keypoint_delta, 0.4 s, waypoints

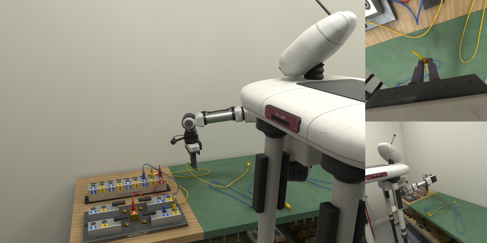R 41 634 1376, 9 100 4, -22 -2 98, 13. Base. Camera 774, -1 29 96, 100 2 0

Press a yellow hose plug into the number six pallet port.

R419501436432498510452499486 B500500500
